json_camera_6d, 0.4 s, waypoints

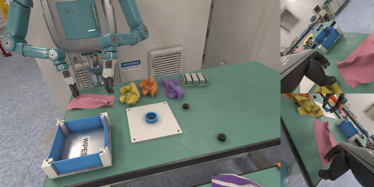R -381 -9 910, 1 75 66, 52 56 -64, 40, tips 15 19 124, 21 74 125, 4 75 125. L -145 -30 779, 9 78 62, 0 -62 79, 40, tips 15 -19 125, 21 -74 126, 4 -74 125. Base. Camera 503, -8 -81 -57
{"right": {"position": [-0.381, -0.009, 0.910], "rotation": [0.853, -0.354, 0.383, 0.521, 0.563, -0.642], "gripper": 0.040, "thumb": [0.015, 0.019, 0.124], "index": [0.021, 0.074, 0.125], "middle": [0.004, 0.075, 0.125]}, "left": {"position": [-0.145, -0.030, 0.779], "rotation": [-0.996, 0.071, 0.053, -0.002, -0.618, 0.786], "gripper": 0.040, "thumb": [0.015, -0.019, 0.125], "index": [0.021, -0.074, 0.126], "middle": [0.004, -0.074, 0.125]}, "base": [0.000, 0.000, 0.000]}

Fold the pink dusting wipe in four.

{"right": {"position": [-0.381, -0.009, 0.911], "rotation": [0.853, -0.354, 0.383, 0.521, 0.565, -0.639], "gripper": 0.041, "thumb": [0.015, 0.019, 0.124], "index": [0.021, 0.075, 0.126], "middle": [0.004, 0.075, 0.125]}, "left": {"position": [-0.163, -0.034, 0.827], "rotation": [-0.990, -0.001, 0.140, 0.105, -0.672, 0.733], "gripper": 0.040, "thumb": [0.015, -0.019, 0.125], "index": [0.021, -0.074, 0.125], "middle": [0.004, -0.075, 0.125]}, "base": [0.000, 0.000, 0.000]}
